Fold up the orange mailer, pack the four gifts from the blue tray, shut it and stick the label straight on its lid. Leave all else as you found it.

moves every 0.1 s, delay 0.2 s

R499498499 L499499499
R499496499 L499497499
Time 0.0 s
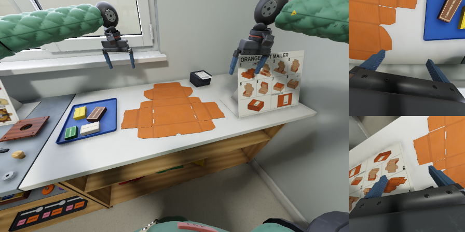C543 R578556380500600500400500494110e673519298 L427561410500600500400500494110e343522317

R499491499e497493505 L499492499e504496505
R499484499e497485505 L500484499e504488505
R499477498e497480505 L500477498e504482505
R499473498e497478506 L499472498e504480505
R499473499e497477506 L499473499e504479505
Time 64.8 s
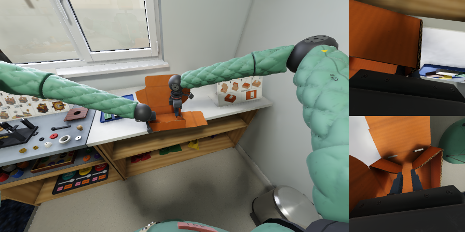C543 R501628391500600501515501401022e614529355 L455635386491579561401500486008e352532329

R501500498499500500504
R502490499
R505477501e505491496
R505467505500504501486
R486472508500519501500
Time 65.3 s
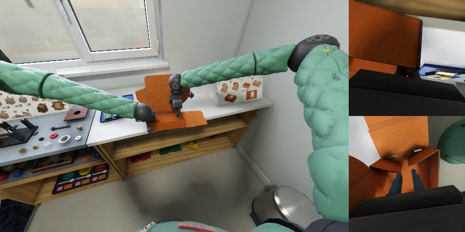C543 R502626390501600500515500401026e615529354 L455635385491579561401500485008e352532328

R465484511501536501474e463495515
R451493512501544501500e451494519
R449495510501546501500e448495518
R450498504501546502500e449498516
R451501500502545502500e449499514
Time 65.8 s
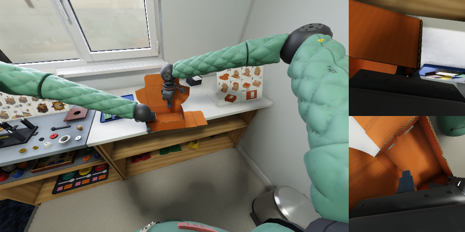C543 R488617396499600501464501407000e606522356 L455635385492579561401501486008e352532327

R450504497501546502500e446501513
R452505497501545502500e448500510
R455505497501542502500e450502508
R463502498501534501500e458503506
R479501498500520501500
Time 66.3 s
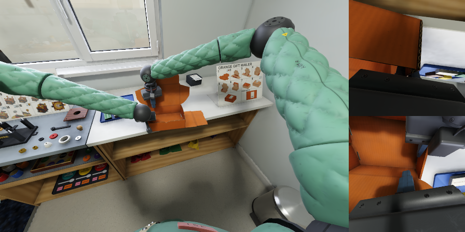C543 R463618396499600504407501462000e580518362 L455635385492579561401501486008e352532327

hold
hold
hold
R501504499 L502505499498500500508
R501510500 L503507499
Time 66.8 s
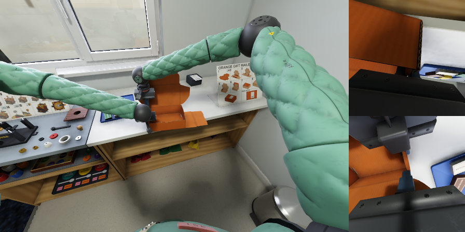C543 R455619395499600505401500486000e570518363 L456635385491579561401500486008e352532328

R502514500500500500500 L503510499
R502515500 L502512499499501499508e503507504
R502515499 L502514499e503509504
R501518499 L502514500
R501519499 L502514500501501499508
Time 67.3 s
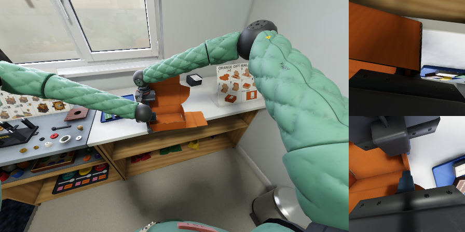C543 R455623396499600505401500486000e570521365 L456637386491580560401500486009e354532329

hold
L502511501
hold
L502510501503501500500
hold
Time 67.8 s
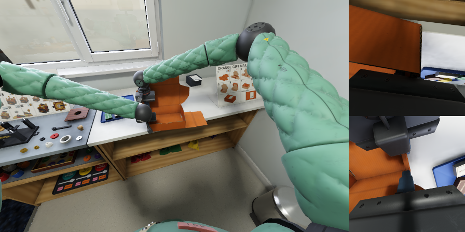C543 R455624397499600505401500486000e569522366 L456638386491581558401500486010e353533331

hold
R501500499e497499500 L502506502503501500490
R502486503e499493498 L502502502
R506480522501499500500e502497499 L502499502
R513481538501498500500e505505501 L501497501
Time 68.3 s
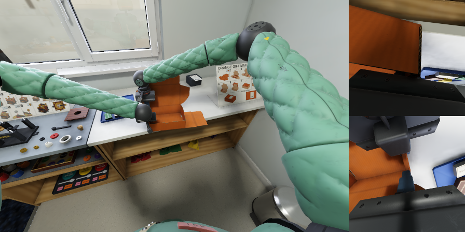C543 R455623397500600504401500486000e569521365 L456638386492581557401500486009e353532330

R530488538500497500500e516508501
R545493529500497500500e529508499 L500498498503499500500
R555499520500497500500e538509497 L496497501504498500500
R559501514500497500500e542509495 L488497508503495500500
R560502511499497500500e542508493 L477498517503491501500
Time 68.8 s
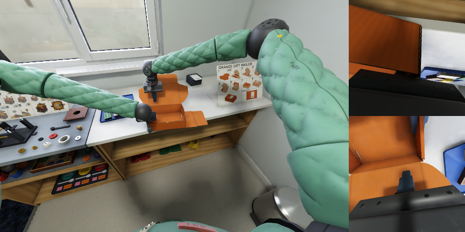C543 R468617411499600504402500481000e578520362 L456637385492581558401500486009e354531328

R560502510499497499500e540509492 L471498523503488501500
R559502510500497499500e538509491 L471499523502489501500
R557501510500497499500e537510490 L475499521501491501500
R558504511500497499500e535512490 L484499513
R557509512499497499500e531515491 L495499505501498500500
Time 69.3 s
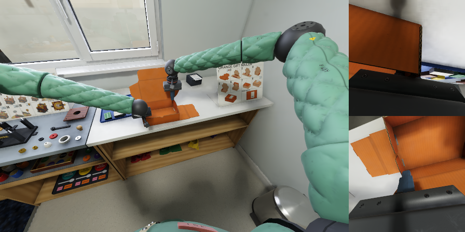C543 R498618417499600503403500476000e601521357 L444637395483580558404500471009e350532325

R556513514499498500500e527516492 L500499500
R553516516499498500500e525518492
R551520516499497500500e521521494
R547524514499497499500e515523497
R530525509500497499500e505522502
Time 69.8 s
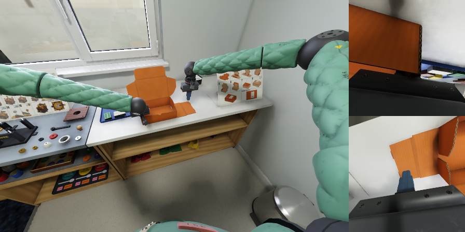C543 R526624425499600501404500471000e620525351 L441637398481580557405501468009e348532324

R514525504e496518506
R502516500500499500500e492513507
R499505499e492509506
hold
hold
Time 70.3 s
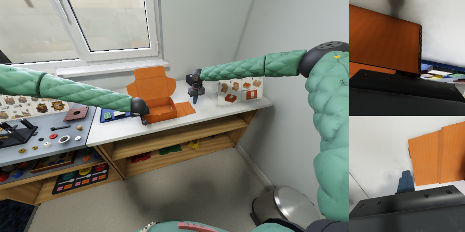C543 R537636428500600500405500468000e625532349 L441637397481580557405501468009e348532324

R499507497500501500500
R499516496
R498519496500501500500
R497514497
R495506497
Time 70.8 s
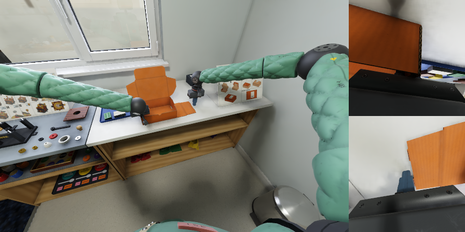C543 R536640427500600500405500469000e625534350 L441637397481580557405501468009e348532324

R494501497
R493500496
R493499496
R493496497
R494492497e493501504
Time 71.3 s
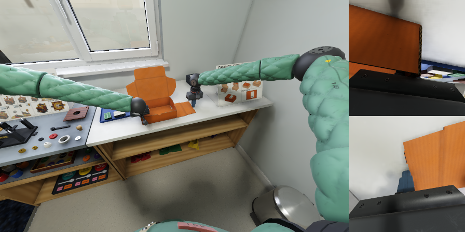C543 R534642427500600500405500469000e623536351 L441637397481580557405500468009e348532324

R494485497e494497503
R493480496e495496502
R490476495e494494502
R487474494
R481472493
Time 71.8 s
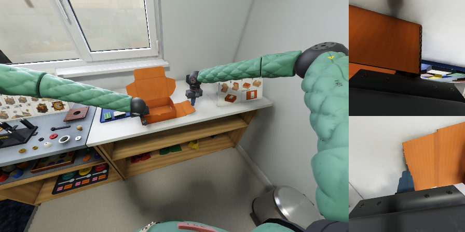C543 R533637426501600500405501469000e623533351 L440637397481580556405500468009e348532324

R477474492
R473479491
R474484491500500502500e483497508
R491486496498500507500
R515490503496500513500
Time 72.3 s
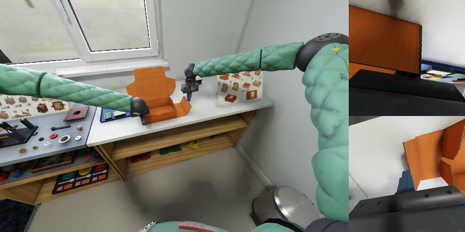C543 R523625423500600500405500469000e620527351 L441637397481580556405500468009e348532324

R534506509495501516500
R538522511495500517500e532540488
R528536508495500516500
R516539505496500513500
R506531501498500508500
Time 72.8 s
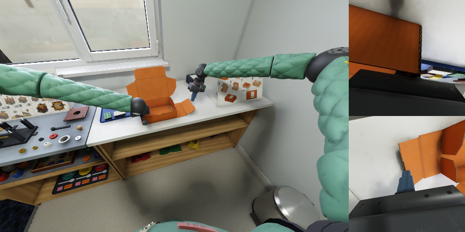C543 R532628426477597492408476470000e631536346 L441637398481580557405500469009e348532324

R501516500
R499504498
hold
R500498499
hold
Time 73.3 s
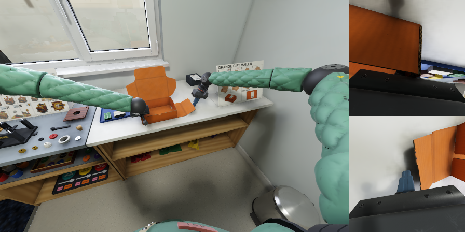C543 R535640427468594490411466471000e636548344 L441637397481580557405501468009e348532324

R498499499500500501500
R492497497499500504500e493505505
R487494494497500507500e494508504
R486489494497500507500e496511503
R487486495498500507500e498513502
R486481496498500507500e497506502
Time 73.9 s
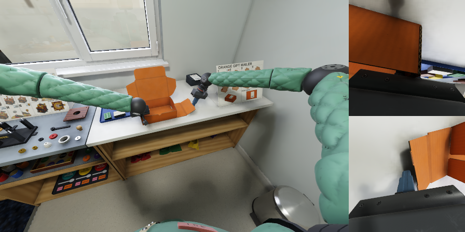C543 R533638426463592488413461471000e636548344 L441636397481580557405501468009e348532324

R485482493498500507516e495507504
R483478493e492500505 Le503503503
R483475494500500500534
R480472493501500497500
R476469492502500496519
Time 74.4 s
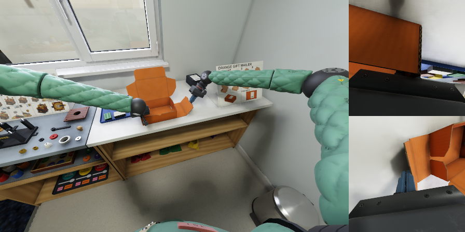C543 R525631423453587485417451473012e637550343 L441637397481580557405500468009e348532324

R471474489501500495500e478484513
R466479489501500495516e472483516
R462488488501500496500e471488516
R461496487502500497500e471495516
R461504487503500498500e471499516
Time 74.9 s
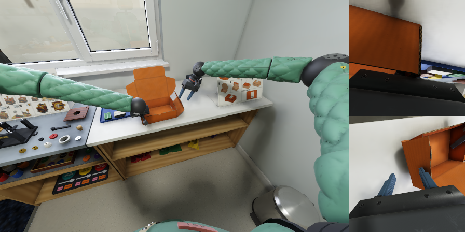C543 R512618419459590486414457472068e630539347 L441637398481580557405501468009e348532325

R464509489506500498500e471497515
R472514492511501496500e475495512
R483517496516501495500e481492508
R492516498519502495500
R497514500520502495492
